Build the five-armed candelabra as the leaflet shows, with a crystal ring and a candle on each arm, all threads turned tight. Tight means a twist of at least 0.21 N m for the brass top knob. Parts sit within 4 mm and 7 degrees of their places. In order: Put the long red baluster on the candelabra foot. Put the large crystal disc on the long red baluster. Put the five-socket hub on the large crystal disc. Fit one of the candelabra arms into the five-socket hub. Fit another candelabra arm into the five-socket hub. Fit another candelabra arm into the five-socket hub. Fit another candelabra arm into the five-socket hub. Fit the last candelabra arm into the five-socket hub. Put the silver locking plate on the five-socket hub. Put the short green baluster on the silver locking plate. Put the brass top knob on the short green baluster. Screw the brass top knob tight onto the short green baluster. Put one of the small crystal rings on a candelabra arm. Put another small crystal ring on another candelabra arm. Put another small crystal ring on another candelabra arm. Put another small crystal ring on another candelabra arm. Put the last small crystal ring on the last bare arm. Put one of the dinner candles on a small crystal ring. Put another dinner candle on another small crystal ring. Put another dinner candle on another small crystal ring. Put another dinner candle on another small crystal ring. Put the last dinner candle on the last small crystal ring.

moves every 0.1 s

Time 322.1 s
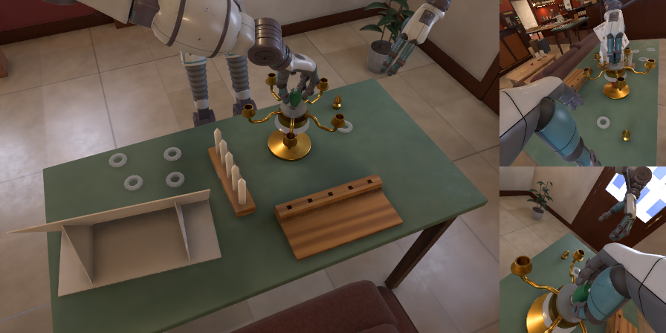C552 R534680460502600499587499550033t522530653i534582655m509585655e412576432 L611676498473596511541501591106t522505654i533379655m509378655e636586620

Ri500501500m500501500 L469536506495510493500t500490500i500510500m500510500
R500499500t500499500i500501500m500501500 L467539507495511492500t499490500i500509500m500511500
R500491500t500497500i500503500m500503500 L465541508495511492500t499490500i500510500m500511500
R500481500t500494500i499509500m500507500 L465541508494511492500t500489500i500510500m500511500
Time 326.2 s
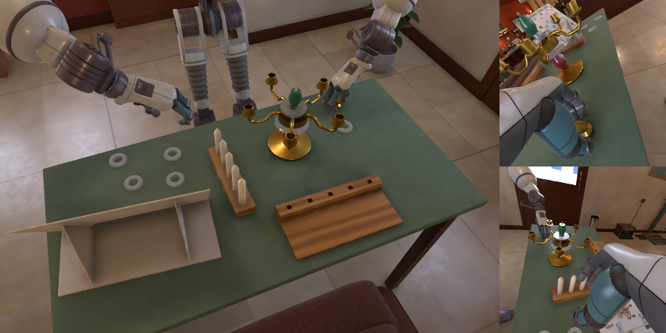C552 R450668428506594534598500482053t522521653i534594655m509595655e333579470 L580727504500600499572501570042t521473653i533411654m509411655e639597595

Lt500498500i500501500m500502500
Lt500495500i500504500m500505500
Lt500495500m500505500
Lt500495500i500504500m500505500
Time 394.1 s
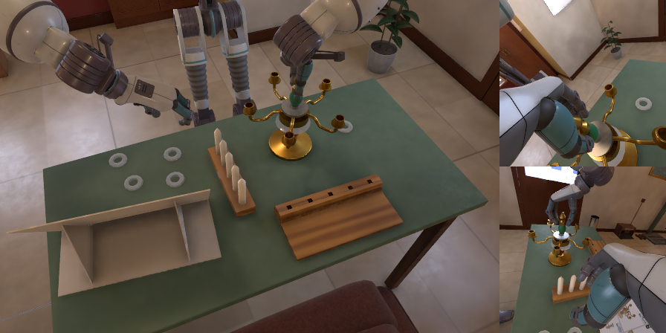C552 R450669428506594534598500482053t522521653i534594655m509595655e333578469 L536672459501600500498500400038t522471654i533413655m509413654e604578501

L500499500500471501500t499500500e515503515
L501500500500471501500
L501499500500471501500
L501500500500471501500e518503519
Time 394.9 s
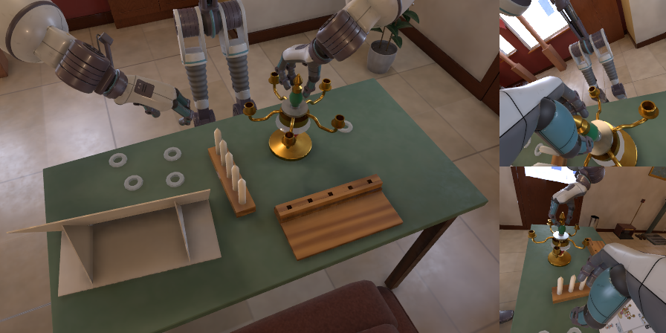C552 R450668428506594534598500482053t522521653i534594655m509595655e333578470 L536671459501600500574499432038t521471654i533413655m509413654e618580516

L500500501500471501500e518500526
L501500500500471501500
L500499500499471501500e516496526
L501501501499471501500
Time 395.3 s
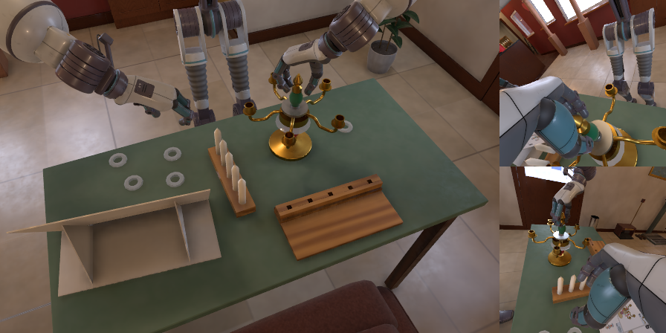C552 R450669428506594534598500482053t522521653i534594655m509595655e333578470 L536672459501600501595499469038t521471654i533413655m509413654e624580526

L501500501499471501500
L501499500499471501500e513493525
L500499500499471501500
L500500501499471500500
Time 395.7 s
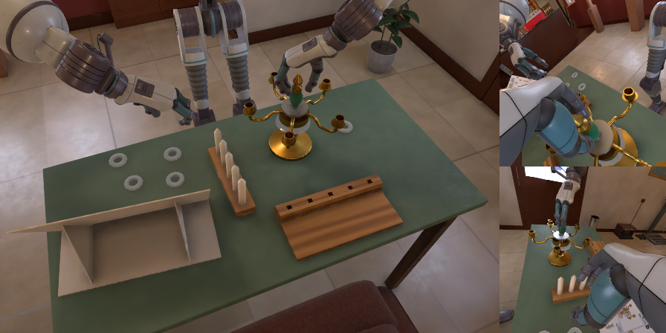C552 R450669428506594534598500482053t522521653i534594655m509595655e333578470 L536672459501600501599499511038t521471654i533413655m509413654e629577536

L500500501499471500500e507484519
L500499501499471501500
L500499501499472501500
L500501502499474501500e503488511
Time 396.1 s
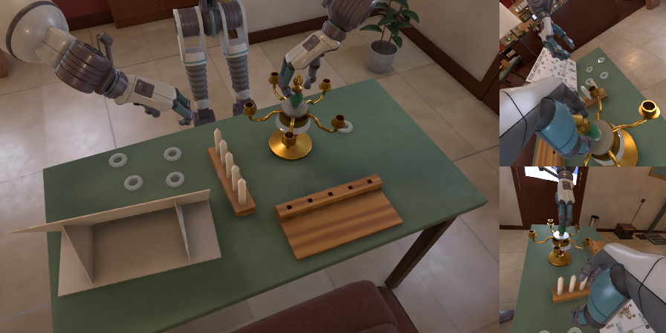C552 R450669428506594534598500482053t522521653i534594655m509595655e334578469 L536672459500600501587499550038t521471654i533413655m509413654e631570542

L499499501499475500500e506504513
L499500500499475500500e510524518
L500501500499474500500e509532517
L501499500499473499500
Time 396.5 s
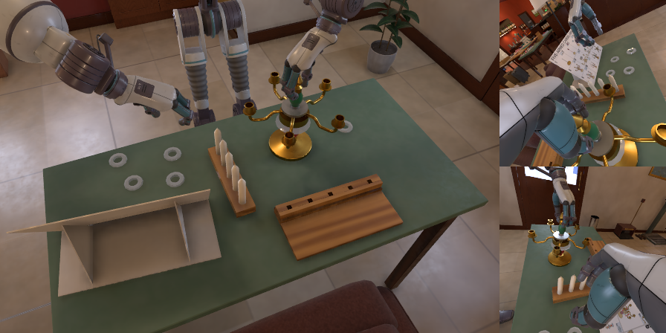C552 R450668428506594534598500482053t522521653i534594655m509595655e333578470 L536672459500600501562499578038t521471654i533413655m509413654e634576548

L501499501499472499500
L500499500499471500500
L500500500499470500500
L500500500499471499500
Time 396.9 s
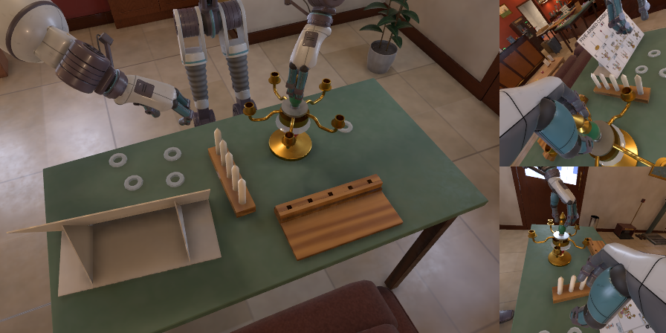C552 R450669428506594534598500482053t522521653i534594655m509595655e333578470 L536672459499600501525499597038t521471654i533413655m509413654e635585550

L500501500499471499500e494513484
L499501500499471499500
L499500500499471498500
L499500500500471498500
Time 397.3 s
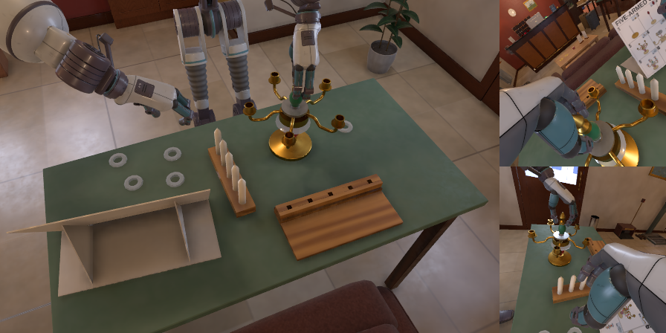C552 R450669428506594534598500482053t522521653i534594655m509595655e333578470 L536672459499600500483500599038t521471654i533413655m509413654e632591543

L500500499500471499500e485509469
L500501500500471499500
L500500500500471498500
L499500501501478498500e484508473
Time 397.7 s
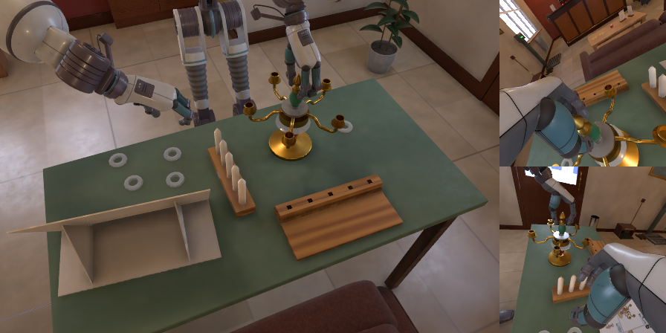C552 R450669428506594534598500482053t522521653i534594655m509595655e333578469 L536672459499600499445500583038t521471654i533413655m509413654e626595531

L499500500501489498500
hold
hold
hold
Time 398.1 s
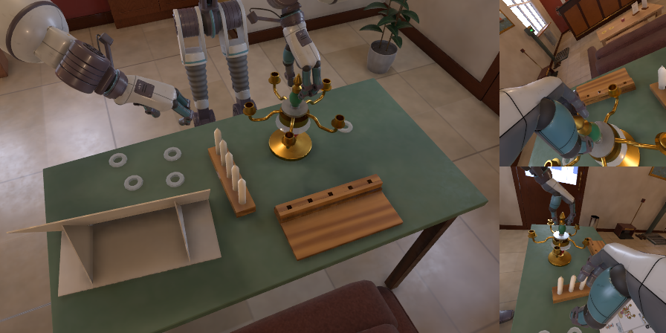C552 R450669428506594534598500482053t522521653i534594655m509595655e333578469 L536672459500600500440500580038t521471654i533413655m509413654e624596527

L500500500500500500500t500495500i500504500m500502501
L500500500t500493500i500506500m500504501
Li500506499m500505500
Lt500495500i500506500m500506500
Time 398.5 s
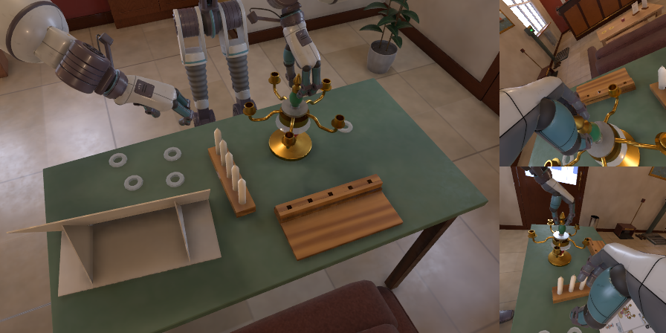C552 R450669428506594534598500482053t522521653i534594655m509595655e333578470 L536672459500600500440500580027t521466654i533419654m509417655e624596527

Lt500500499i500505500m500506500
Li500505500m500505500
Li500501500m500506500
Lm500506500
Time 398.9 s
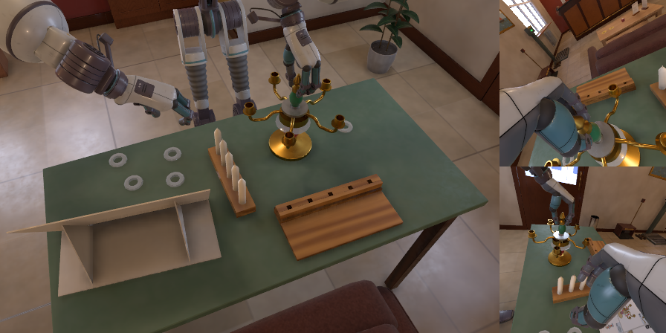C552 R450669428506594534598500482053t522521653i534594655m509595655e333578470 L536672459500600500440500580022t521466653i534423655m509425655e624596527

Lm500506500
Lm500506499
Lt501488498i499507498m500505497
Lt503476493i498513496m499510494
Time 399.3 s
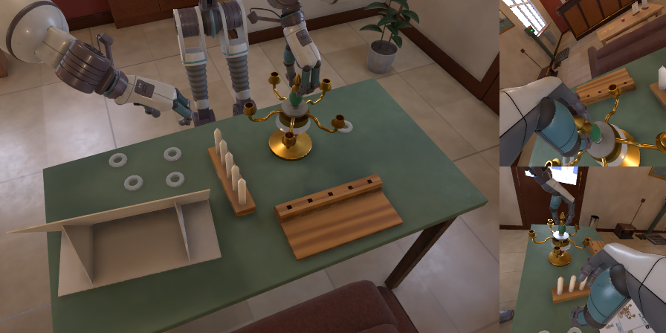C552 R450669428506594534598500482053t522521653i534594655m509595655e333578470 L537672459500600500440500580018t521465653i534424655m509428654e624596527

Lt503469489i498516494m499513492
Lt502476493i498513496m499510496
L500499500500506500500t502478493m500509496
L500499499500517500500
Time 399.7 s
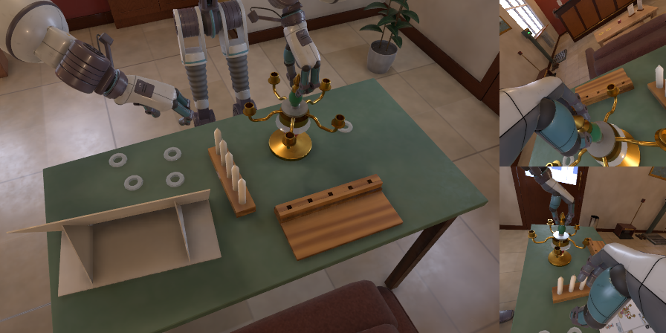C552 R450669428506594534598500482053t522521653i534594655m509595655e333578470 L536672459501600500445500584016t521463653i534424655m509429654e624596528

L500500500500526500500e515489526
L500500500500529501500t503476492i498513495
L500499500500529501500t503473491i497515495m499511495
L500499500500529501500t503470489i497517494m499512494e514489529
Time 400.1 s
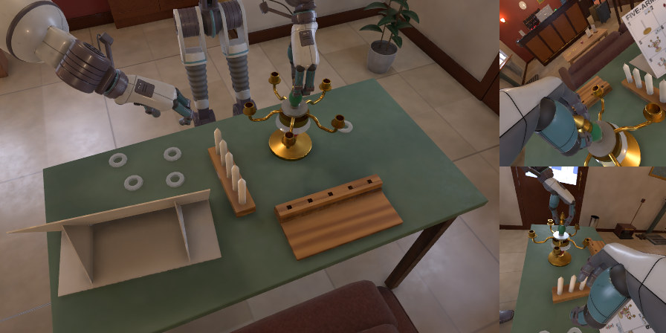C552 R450669428506594534598500482053t522521653i534594655m509595655e333578470 L537672459501600500484500599016t522463653i534423655m509429654e630592539

L499499500500529501500t503469488i496518493m499513493
L499499500500529501500m499512494
L499499501500529501500t501475491i497516494m500508496e507486519
L499499501500529501500t499479493i498515495m500505498
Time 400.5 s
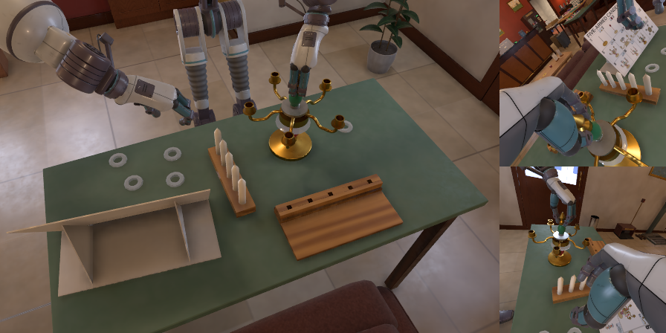C552 R450668428506594534598500482053t522521653i534594655m509595655e333578470 L537672459502600500526500597015t524462652i534422655m508431653e634587548

L499499501501529501500t499477492i498518494m500507497
L499499502501528501500t499473490i497519493m500508496
L499499501500522501500t500470489i496521492m500510495e499483499
L499499502500511501500
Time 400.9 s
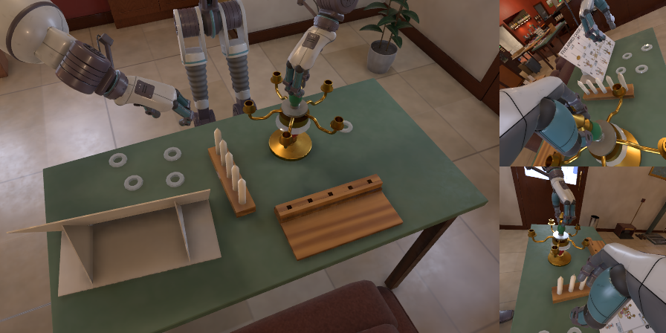C552 R450669428506594534598500482053t522521653i534594655m509595655e333578469 L537672458501600499557500582014t524462652i534422655m508432652e635580550

Lt500468488i496523492m500511496
hold
hold
hold
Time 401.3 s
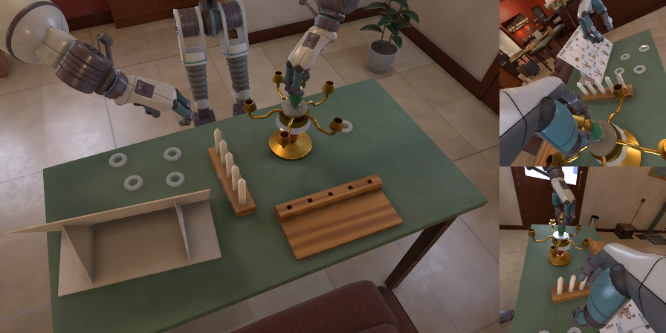C552 R450669428506594534598500482053t522521653i534594655m509595655e333578470 L537672458500600499558501582014t524462652i535422655m508432653e635579550

hold
Lt499468488
L498500502501504500500
L498500502501512500500
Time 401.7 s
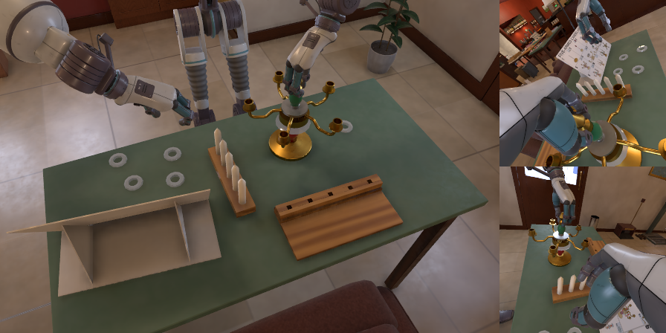C552 R450669428506594534598500482053t522521653i534594655m509595655e333578470 L537672458501600498561501579014t523462653i535423655m508432653e635579550

L498500502502518500500
L497499503502520500500
L498500503501520500500
L498500503501520500500t498468487i496523491m500509495
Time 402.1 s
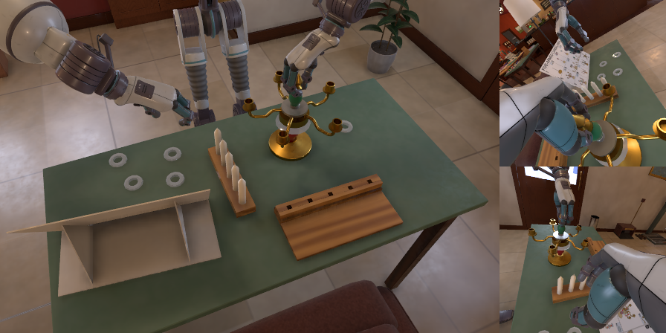C552 R450669428506594534598500482053t522521653i534594655m509595655e333578469 L536672458500600499581501559014t524462653i534422655m508432653e633575547

L498499503502520500500
L498499503502520499500
L499500504501520499500e497508491
L499499504501520500500t497468488m499508497e496508490
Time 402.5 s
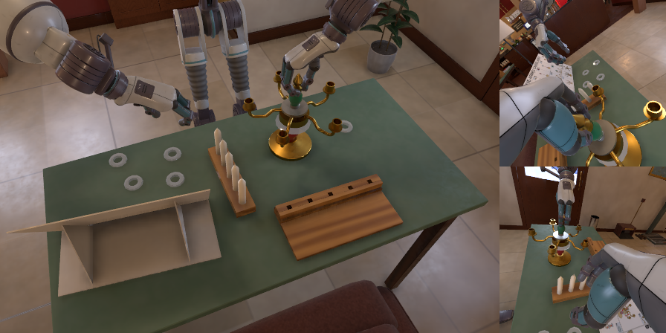C552 R450669428506594534598500482053t522521653i534594655m509595655e333578470 L536672458500600498594500534013t521461652i535422655m509433653e632577544

L499499504502516500500
L499500504502509500500t504471489i495524491
hold
Lt508472490i495525491m500508496
hold
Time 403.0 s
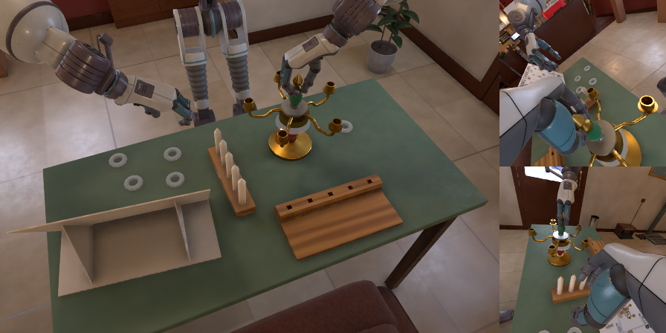C552 R450669428506594534598500482053t522521653i534594655m509595655e333578470 L536672458500600499597501524010t515458651i534422655m508433653e632579541

L500500504501505499500
L500500505501512499500t509472489i496525490
L500500505501518499500
L500500504501520499500
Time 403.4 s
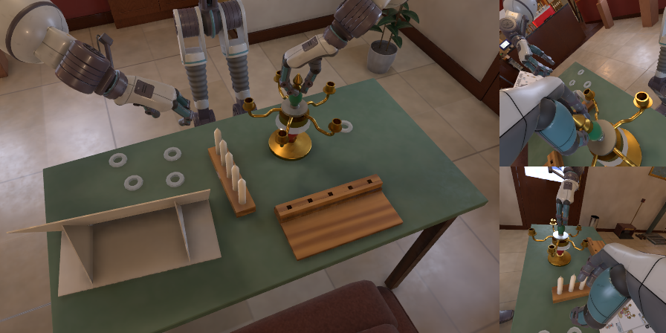C552 R450669428506594534598500482053t522521653i534594655m509595655e333578470 L536672458500600499600500510011t517459652i534422656m508434653e631582539

L500500505502520499500e492503484
L501500505502521499500e491501482
L501500505501521499500
L501500505501521499500t508471489i496528489m500506497
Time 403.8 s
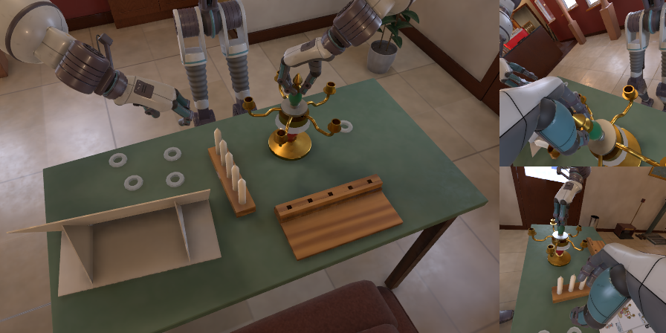C552 R450669428506594534598500482053t522521653i534594655m509595655e333578470 L535672458499600499598501481011t518459652i533421656m508434653e628583533

L502500505501516498500
L502500504501509498500
hold
Lm500503499
